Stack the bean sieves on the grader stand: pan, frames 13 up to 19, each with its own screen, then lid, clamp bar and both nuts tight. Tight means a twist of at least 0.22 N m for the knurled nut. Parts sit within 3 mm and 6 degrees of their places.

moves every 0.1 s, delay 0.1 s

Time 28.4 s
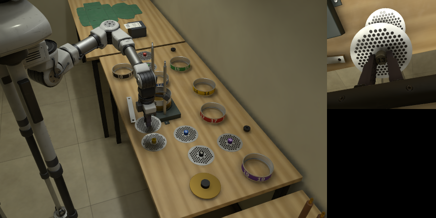C540 R481733500499600500533500405020e440662576

R470496548
R474495549
R481493551
R491492554e450498514
R502493554
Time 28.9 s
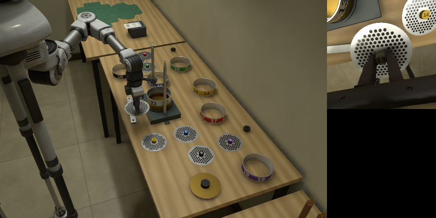C540 R468730525499600499533500405020e411658591

R513495552
R525497548
R535500542
R541504534
R544507526
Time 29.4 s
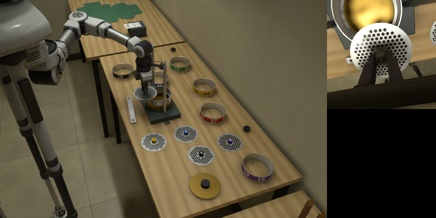C540 R480729550499600499533500405020e401659594

R539507517
R529505510
R517503504
R508501501
hold
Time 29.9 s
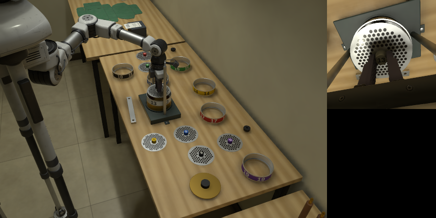C540 R495731557499600500532500405020e412661591

hold
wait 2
R499503499
R499505499
R499506499500500499500
R499506499
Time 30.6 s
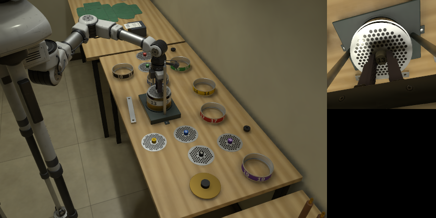C540 R495732556499600500533500405020e412662591

R499506500
R500506500
R500507500
R500508500
R500510500
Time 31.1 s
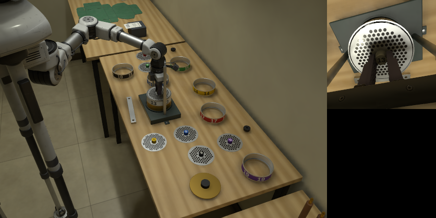C540 R494736556500600500533500405020e412663591

R500512500
R500512500
R500510500
R500507500
R500505500
